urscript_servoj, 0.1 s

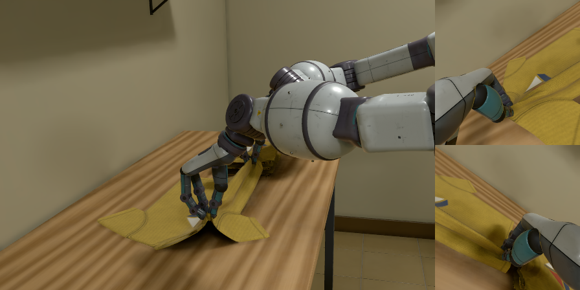R joints 95 32 -78 112 36 -87 75, 723 1 888, 1 -1 -100, 100 1 1, 0, tips 21 46 154, 32 62 155, 6 63 154. L joints 91 74 -73 110 54 -55 45, 721 419 889, 1 1 -100, -100 0 -1, 0, tips 21 -43 154, 28 -62 154, 7 -62 154. Torso joints 428. Base. Camera 355 1431 1325, 30 -92 -26, -95 -30 -4
servoj([1.6641, 0.5656, -1.3641, 1.9462, 0.6246, -1.5148, 1.3036]) # right
rq_move(255) # right
set_thumb([0.021, 0.046, 0.154]) # right
set_index([0.032, 0.062, 0.155]) # right
set_middle([0.006, 0.063, 0.154]) # right
servoj([1.5925, 1.2935, -1.2821, 1.9190, 0.9442, -0.9599, 0.7862]) # left
rq_move(255) # left
set_thumb([0.021, -0.043, 0.154]) # left
set_index([0.028, -0.062, 0.154]) # left
set_middle([0.007, -0.062, 0.154]) # left
set_torso([0.428])
set_base([0.000, 0.000, 0.0000])

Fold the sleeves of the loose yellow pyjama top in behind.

servoj([1.6842, 0.5674, -1.3621, 1.9498, 0.6540, -1.5224, 1.3024]) # right
set_thumb([0.025, 0.078, 0.140]) # right
set_index([0.028, 0.042, 0.146]) # right
set_middle([0.007, 0.056, 0.149]) # right
servoj([1.6354, 1.2997, -1.3078, 1.9258, 0.9649, -0.9717, 0.7819]) # left
set_thumb([0.025, -0.075, 0.141]) # left
set_index([0.029, -0.041, 0.146]) # left
set_middle([0.007, -0.054, 0.149]) # left
set_base([0.000, 0.000, 0.0002])
